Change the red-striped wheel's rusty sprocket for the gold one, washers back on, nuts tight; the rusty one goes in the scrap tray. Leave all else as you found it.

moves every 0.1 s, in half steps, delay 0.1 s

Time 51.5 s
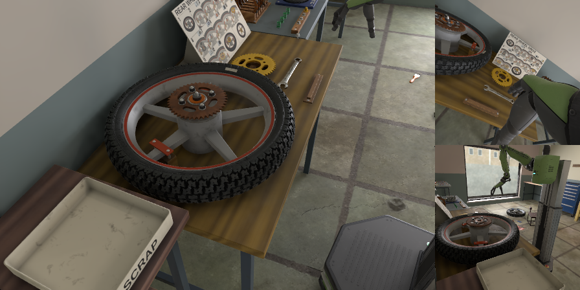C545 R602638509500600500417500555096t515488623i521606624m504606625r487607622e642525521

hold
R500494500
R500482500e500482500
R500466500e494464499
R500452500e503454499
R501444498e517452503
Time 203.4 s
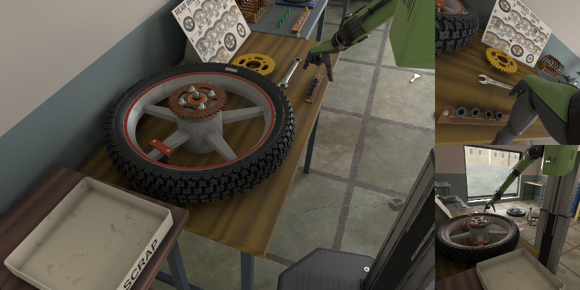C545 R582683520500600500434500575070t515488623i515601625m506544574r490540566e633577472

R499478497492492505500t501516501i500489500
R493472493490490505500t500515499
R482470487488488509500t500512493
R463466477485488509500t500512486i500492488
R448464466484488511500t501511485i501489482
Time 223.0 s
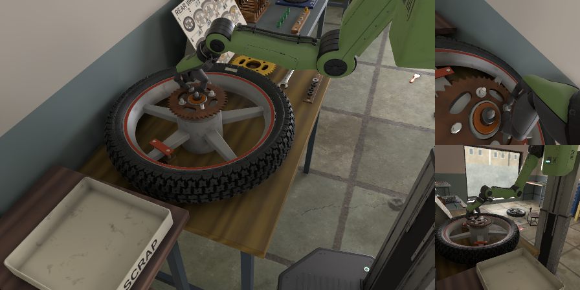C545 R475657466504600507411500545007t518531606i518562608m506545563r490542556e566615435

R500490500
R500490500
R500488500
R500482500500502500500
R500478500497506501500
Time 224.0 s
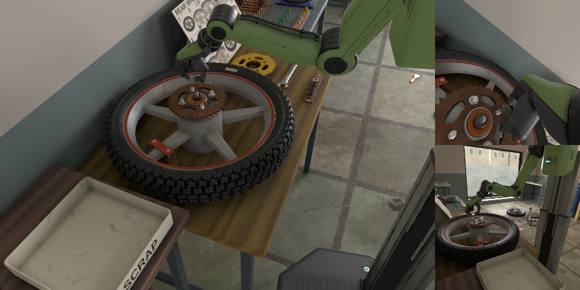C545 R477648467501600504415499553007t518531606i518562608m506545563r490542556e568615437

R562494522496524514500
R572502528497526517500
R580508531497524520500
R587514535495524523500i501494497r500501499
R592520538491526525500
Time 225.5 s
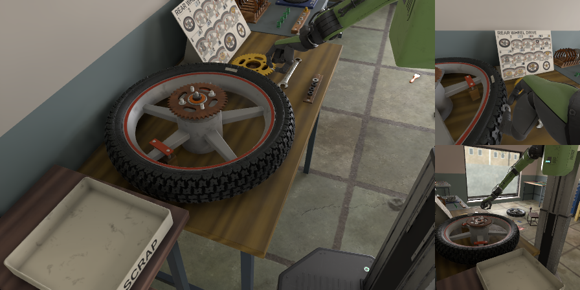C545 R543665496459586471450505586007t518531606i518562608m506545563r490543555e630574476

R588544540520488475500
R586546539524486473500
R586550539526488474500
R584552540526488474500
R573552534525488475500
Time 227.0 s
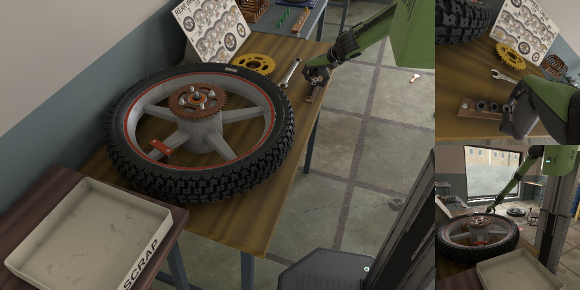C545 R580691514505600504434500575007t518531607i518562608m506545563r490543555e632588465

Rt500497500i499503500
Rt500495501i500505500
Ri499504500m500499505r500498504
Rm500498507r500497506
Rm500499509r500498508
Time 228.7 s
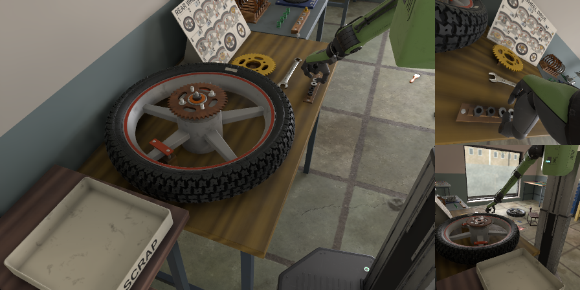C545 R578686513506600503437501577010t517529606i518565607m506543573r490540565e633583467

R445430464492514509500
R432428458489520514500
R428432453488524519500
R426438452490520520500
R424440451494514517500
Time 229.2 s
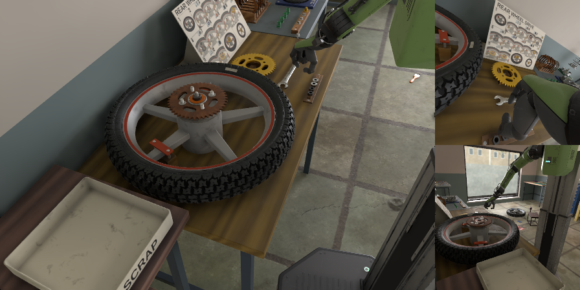C545 R560666502492599494451502587012t517528606i517566608m506543574r490540566e630568479

R423444453501508514500
R420448451504504512500
R418454447507500511500
R416458446509496508500
R414462445510490504500
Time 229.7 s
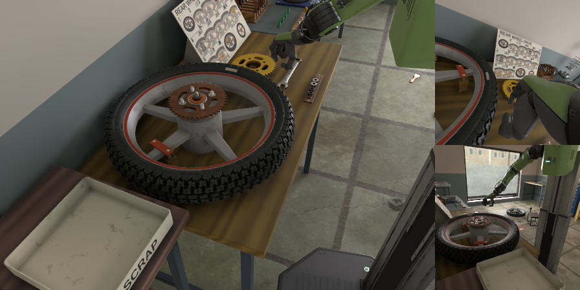C545 R540654490481598497454494589012t517528606i517566608m506543574r490540566e628574477

R413468446509488501500
R414472449507486500500
R416476450505484496500
R419482452504482493500
R422486454503480492500
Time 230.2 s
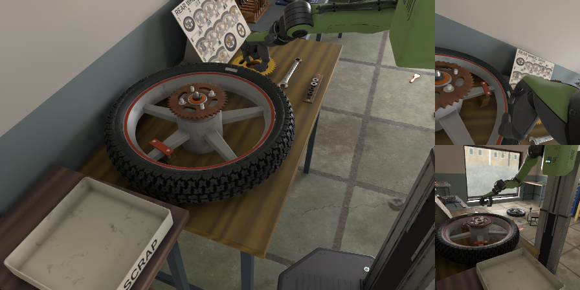C545 R518646476483599501444489582012t517528606i517566608m506543574r490540566e617601459

R426494459504478490500
R432500462502478489500
R438506467500480488500
R443512467499480490500
R451520472499482490500
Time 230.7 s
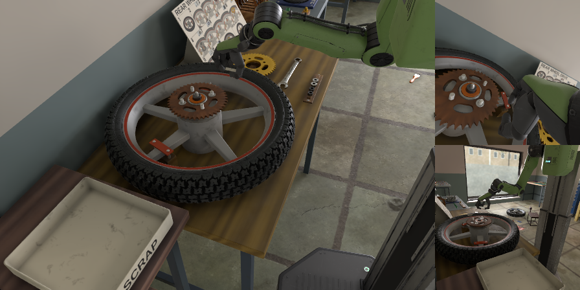C545 R500646466492600500429494570012t517528606i517566608m506543574r490540566e595615444

R460526478500484493500
R470526484500486493500
R480520487499490494500
R491512492499494497500
R498504496
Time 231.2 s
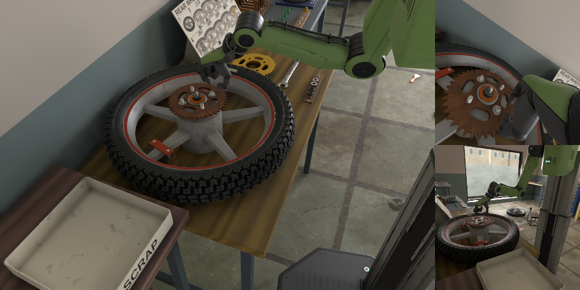C545 R491652462499600499420500560012t517528606i517566608m506543574r490540566e584618436

hold
hold
R496508495497500501500
R490518489496500502500
R490522486495500504500
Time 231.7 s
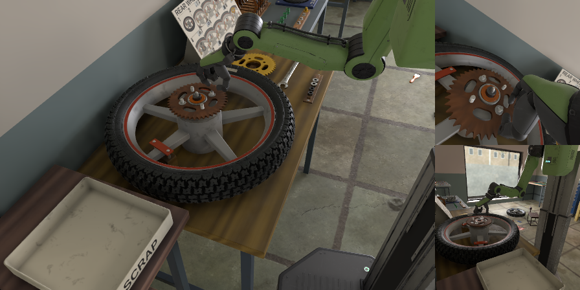C545 R490654460498600498420500560012t517528606i517566608m506543574r490540566e583618435

R495522490
R499518494
R500512500499502502500
R500510500
R500510500
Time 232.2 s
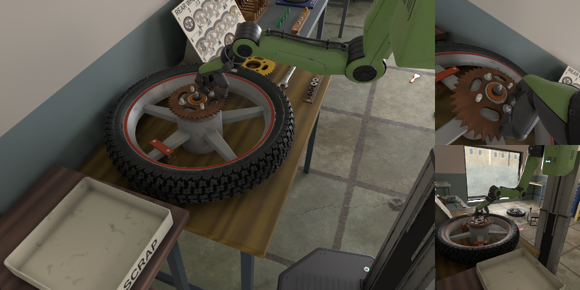C545 R489658459496600496420500560012t517528606i517566607m506543574r490540566e583618433

hold
hold
Rt500505501i500496501
hold
Ri500496501
Rt501501500i500501500
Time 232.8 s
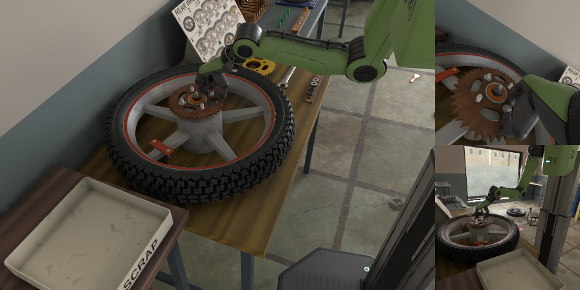C545 R489658459496600496420499560008t517531606i518564608m506543574r490540566e583618433

Rt501500499i501498499
Rt501502498i501495498m500500497r500500497
Rt501503498
Rt501504499i501495499m500500497r500500497
Rm500500497r500500497
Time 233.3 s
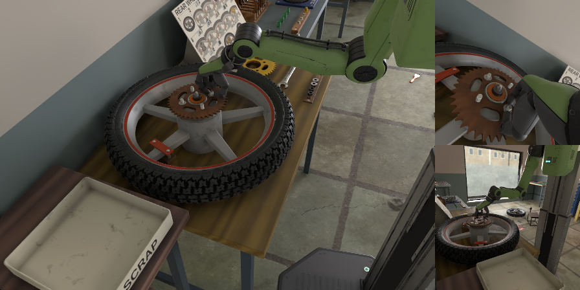C545 R489658459496600496420499560007t517531605i518562607m506544571r490540563e583618433

Rm500500497r500500497
Ri500495499m500500497r500500497
hold
Rm500500497r500501497
hold
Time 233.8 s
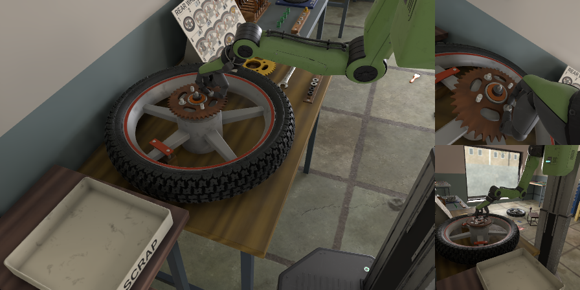C545 R489658459496600496420499560007t517531606i518562607m506544567r490540559e583618433

hold
R502506501i501495498m500501497r500501498
R502502501
R502498501
R502494501501500498500
R500490500
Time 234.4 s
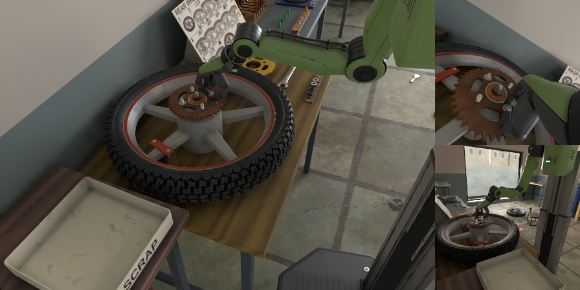C545 R489658459496600496420500560007t518531606i518562607m506545563r490542556e583618433

R500490500
R500490500
R500490500
R498488499
R498486499
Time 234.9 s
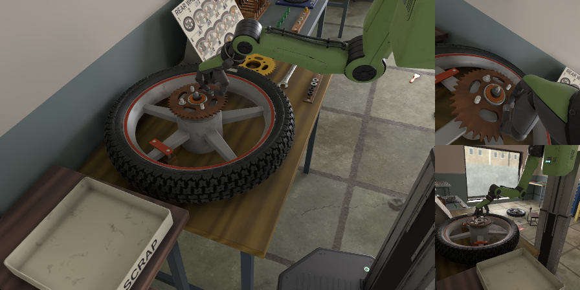C545 R489655459497600496420500560007t518531606i518562607m506545563r490542556e583618434

R500480500
R502478501501502503500
R510476504500506504500
R521476508501508506500
R539480517503510507500
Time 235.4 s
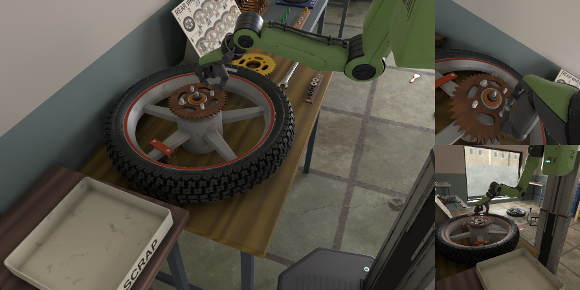C545 R490650459495600496422498562007t518531606i518562607m506545563r490542556e584618435

R557488526506510506500
R573498534506512506500
R584508540505512508500
R590520544503512507500
R593526548502510504500
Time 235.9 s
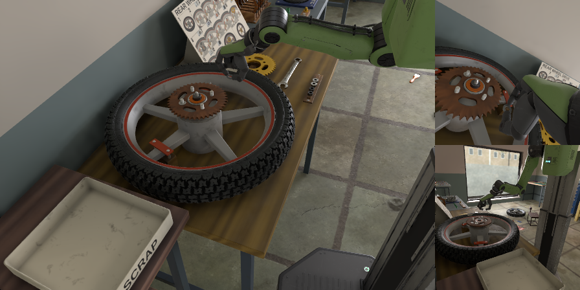C545 R506648467489599501428491569007t518531606i518562607m506545563r490542556e602614445

R592530550501508503500
R590532548498506503500t499504498r500501500
R590536548496506500500
R589538550492504497500
R586540551493502496500
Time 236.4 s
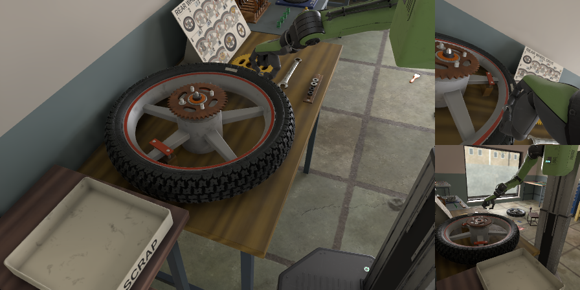C545 R530656479486599501434490574007t517532606i518562607m506545563r490543556e626594463

R583542551491500495500
R583544551493498493500
R583546551494496491500
R582550550497496489500
R580552549502494489500
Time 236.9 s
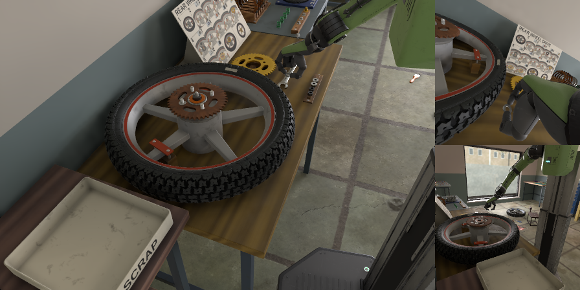C545 R553668493492599494433499574007t517532606i518562607m506545563r490543556e632574475

R575556546506492490500
R569558545508492491500
R557556537510494492500
R545552530509494494500
R526542519509494494500
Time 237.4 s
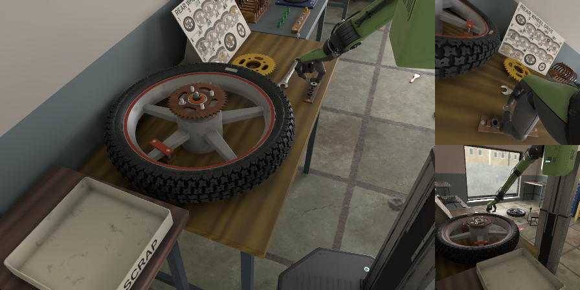C545 R573684506501600499428501569007t517532606i518562607m506545563r490543556e635581468

R510532506508496495500
R500524500505498496500
R498516499504498498500
R499510502504500498500
R499508502t500503498i501496498
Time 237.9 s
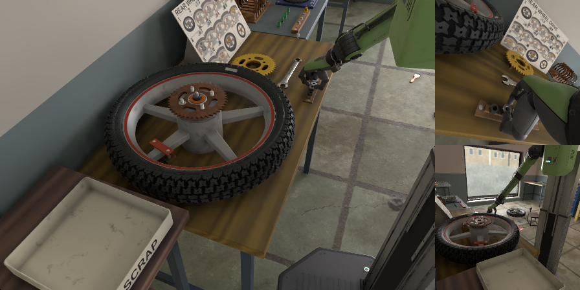C545 R576691507504600504426500567007t517532606i518562607m506545563r490543556e633587464

Rt500501499i500499499
Rt500499500i500501500
Rt500497500i500502500
Rt500496500i500504500
Rt500496500i499504500m500499504r500499503
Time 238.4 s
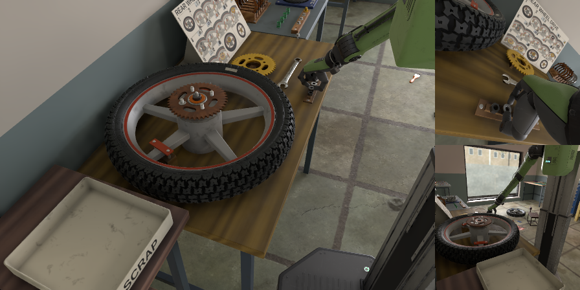C545 R576692508505600505426500567008t517531606i518563607m506545563r490543556e633588463

Rm500500506r500498506
Rm500500506r500497507
Rm500500506r500498506
Rm500499505r500499504
Rm500499504r500500503
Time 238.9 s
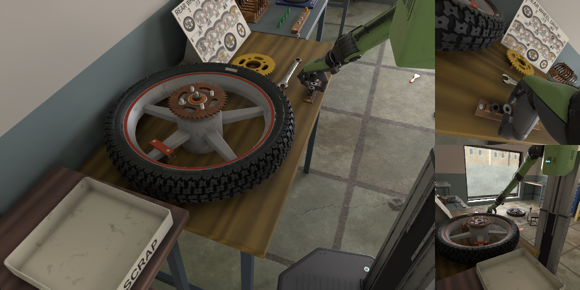C545 R576692508505600505426500567014t517527606i517567607m506544570r490540563e633588463

Rm500500502
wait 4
R499500497
hold
hold
hold
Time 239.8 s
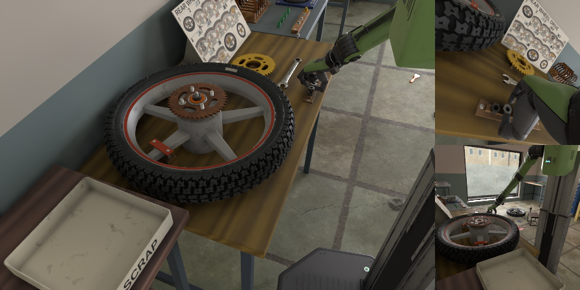C545 R576692507505600505426500567014t517527606i517567607m506543574r490540566e633588463

R500488500501500498500t500501500i500499500
R500474500500500496500t500504499i500497499m500500498r500500498
R493460493500502496500t500501500i500499500m500500501r500501500
R482448487498504496500t500503499i500497499m500500499r500500499
R464436478498506499500t500499501i500501501m500500501r500500501
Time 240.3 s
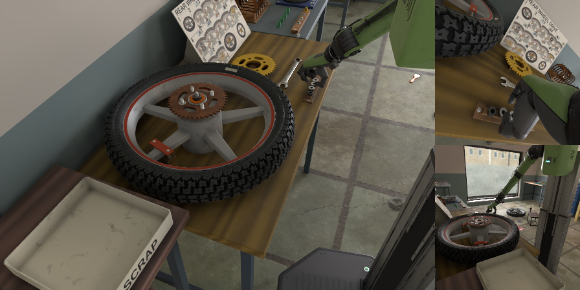C545 R575685507507600505427502568011t517529606i518565607m506543573r490540565e634584466

R448428470499508502500m500500501
R433426463499514506500
R428430460498518511500
R425436458497522517500
R420440458496524521500
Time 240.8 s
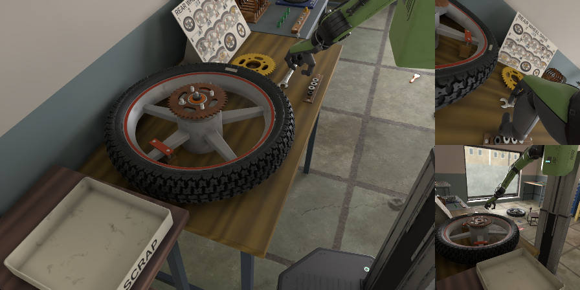C545 R559667498503600502435500576012t517528606i518566608m506543574r490540566e632572476

R417444456497522520500
R415448455501516517500
R412452455501508514500
R411456454503502511500
R409460453503498507500
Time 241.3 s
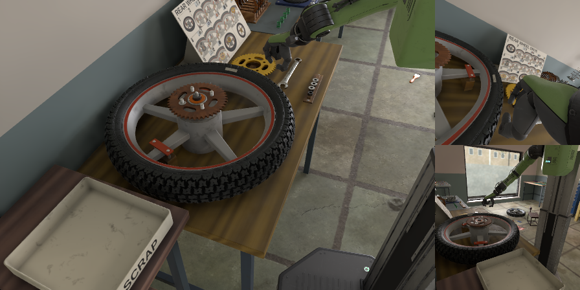C545 R534652485486599503448491585012t517528606i518566608m506543574r490540566e625588468

R406464454501494503500
R406468454499490502500
R406472454500486500500
R405476453499482497500
R405480453499480494500
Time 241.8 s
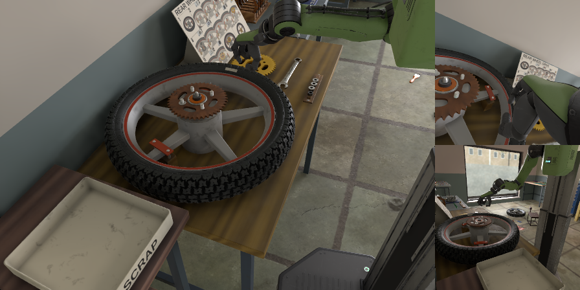C545 R511644474485599502441490580012t517528606i518566608m506543574r490540566e610607455

R405486453497478493500
R406492454497478493500
R410498456497476493500
R416504460497476493500
R424514463497478493500
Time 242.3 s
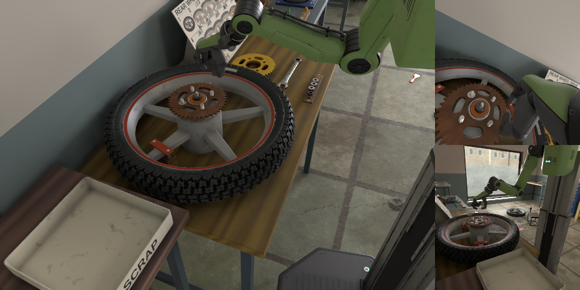C545 R486642462492600496426497567012t517528606i518566608m506543574r490540566e581616439

R432522465497478493500
R443532470500480496500
R456538475501482498500
R471536482503486499500
R484526488504488500500
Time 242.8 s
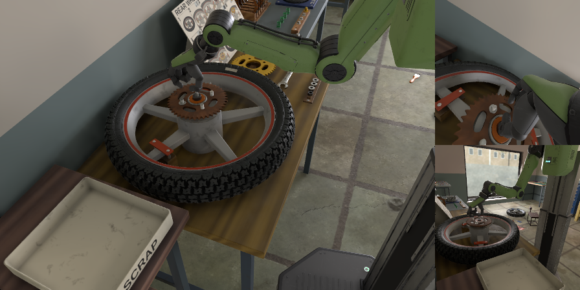C545 R471649455498600495415501552012t517528606i518566608m506543574r490540566e565616431

R493514493
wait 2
R500498500500500500500
R500500500
R497508493499500502500
R494516487496500502500
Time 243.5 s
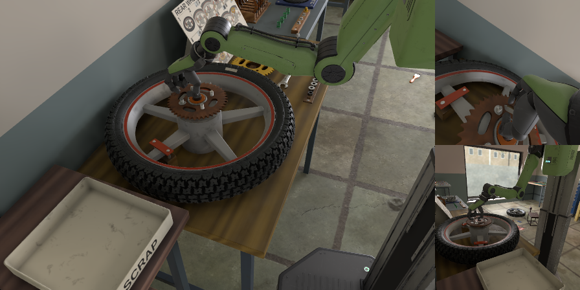C545 R470652453498600496412500548012t517528606i518566608m506543574r490540566e563616429

R491520488
R494520491497500501500
R496518495
R499514497
R500510500
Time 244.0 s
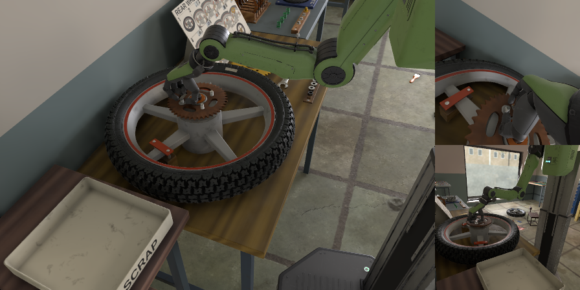C545 R468657451497600494412500548012t517528606i518566608m506543574r490540566e563616427

R500508500
R502508501
hold
Rt500504500i500496500
Rt500505500
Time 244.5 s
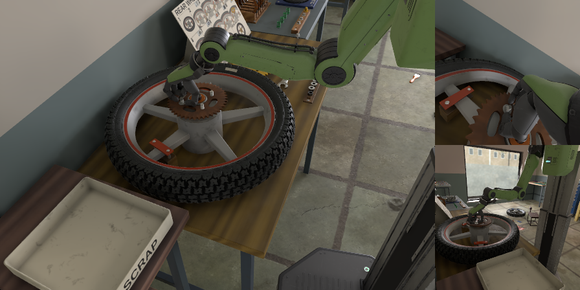C545 R468658451496600494412500548011t517528606i518565607m506543574r490540566e563616427

Ri500496500
Ri500496501
Rt500497501i500500501
Rt500499499i500498499m500500499
Rt501502498i501497498m500500497r500500497
hold
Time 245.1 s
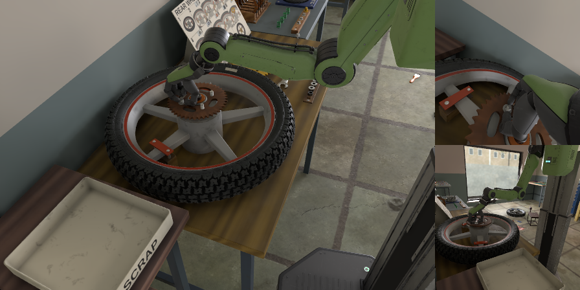C545 R468658451496600494412500548007t517531606i518562607m506543574r490540566e563616427

R503506499t500504499i500497499m500500497r500500497
Rt500504499i500495499m500500497r500500497
Rm500500497
Rm500500497r500500497
hold
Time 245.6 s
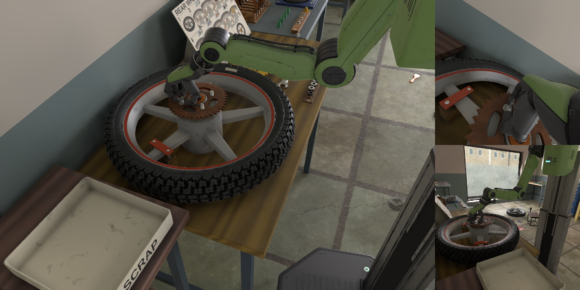C545 R468658451496600494412500548006t517532606i518562607m506543569r490540561e563616427

Rm500500497r500501497
hold
Rm500500497r500501498
hold
Rm500501498r500501499
R501504498
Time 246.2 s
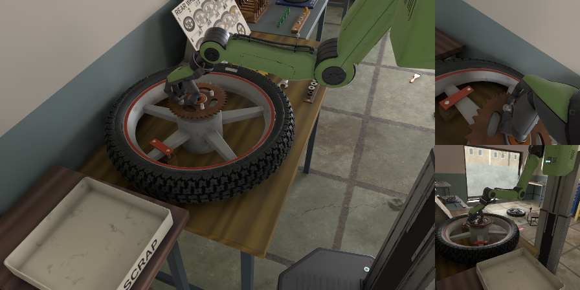C545 R468658451496600494412500548007t517532606i518562607m507544564r490542557e563616427

R500500500
R500496500i501495498m500501499r499501499
R500492500
R500490500r500501499
R500490500t500502499i500496499m500500501r500500501
R500490500i500497499m500499503r500499502
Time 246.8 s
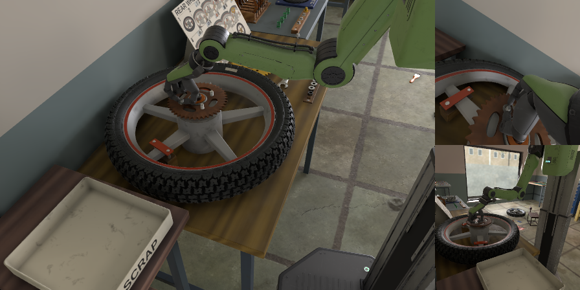C545 R468657451497600494412500548007t517531606i518562608m506545563r489543556e563616427

R500490500r500499503
R500488500m500499503r500499503
R500486500
R500480500499502502500
R501476498
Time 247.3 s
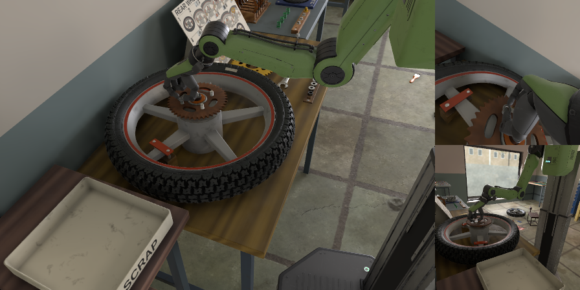C545 R468654451497600494412500548007t517531606i518562608m506544566r490542559e563616427

R506474501501502503500
R513472506501504503500
R530472512502506504500
R546474517503508502500
R561484526506508501500
